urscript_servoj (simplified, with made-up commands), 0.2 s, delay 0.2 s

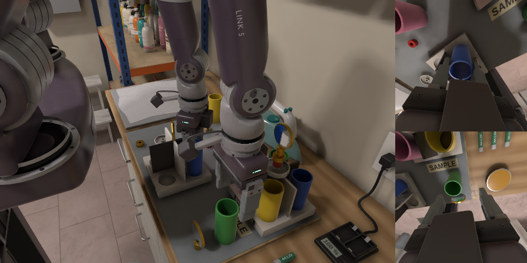R joints 14 23 32 113 1 12 -15, 355 -260 1048, 0 1 -100, 0 -100 -1, 75. L joints -36 55 0 110 0 15 -9, 370 -36 1000, 0 0 -100, -71 -70 0, 47. Torso joints 899. Base. Camera 152 -543 1439, 34 74 -58, 91 -42 -1
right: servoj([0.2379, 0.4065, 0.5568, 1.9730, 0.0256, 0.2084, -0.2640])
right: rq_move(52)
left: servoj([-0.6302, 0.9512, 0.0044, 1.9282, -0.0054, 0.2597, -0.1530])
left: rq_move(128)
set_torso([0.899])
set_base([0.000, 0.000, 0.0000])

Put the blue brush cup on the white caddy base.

left: servoj([-0.6319, 0.9541, 0.0062, 1.9274, -0.0064, 0.2566, -0.1504])
left: rq_move(87)
